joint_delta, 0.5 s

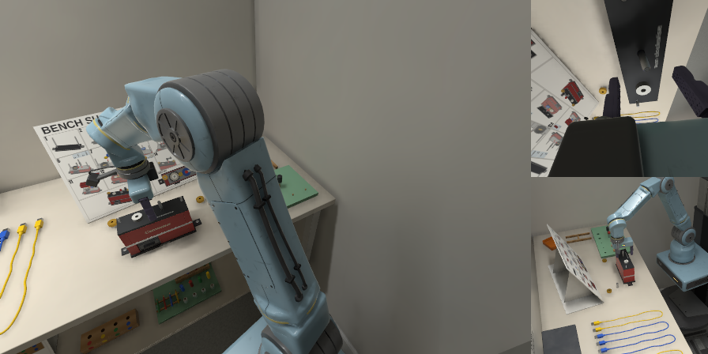R joints -6 20 8 97 -24 74 94, 529 95 129, 0 0 -100, -98 18 0, 66. Torso joints 352. Base. Camera 5 130 550, 59 -50 -64, -64 -76 0

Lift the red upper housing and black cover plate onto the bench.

R496519497537520431527500 B500500500
